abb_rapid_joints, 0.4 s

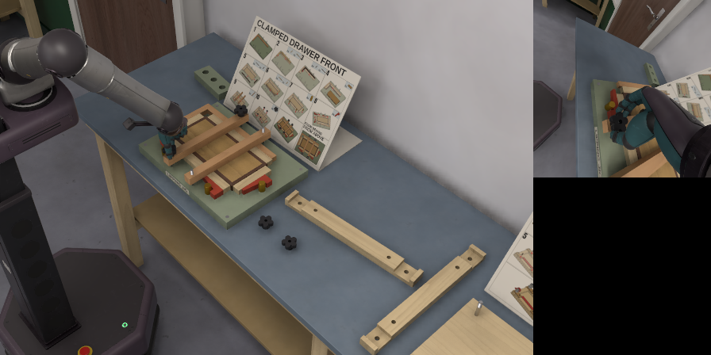R joints 92 58 41 111 -2 37 -114, 319 -228 97, 0 0 -100, 59 81 0, 31, tips 15 18 124, 24 66 126, 7 62 125, -10 40 61, -21 39 56. Torso joints 830. Base. Camera -448 -1492 1440, 47 53 -71, 74 -67 0
MoveAbsJ [91.8,58.1,40.9,110.9,-1.5,36.9,-114.2], vmax, fine, tool0;
g_MoveTo 31.1;
Set_thumb [15.2,17.6,124.3];
Set_index [23.9,65.6,125.6];
Set_middle [7.2,61.8,125.4];
Set_ring [-9.8,40.3,61.5];
Set_little [-20.7,39.5,55.6];
Set_torso [829.9];
Set_base [0.0,0.0,0.0];

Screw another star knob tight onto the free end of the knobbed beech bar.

MoveAbsJ [101.9,57.5,45.0,126.3,14.4,2.0,-99.5], vmax, fine, tool0;
g_MoveTo 16.6;
Set_thumb [18.7,50.2,115.0];
Set_index [21.5,46.6,119.4];
Set_middle [5.3,44.2,117.3];
Set_ring [-9.8,40.8,58.0];
Set_little [-21.2,40.5,52.2];
Set_base [-0.1,0.0,0.0];
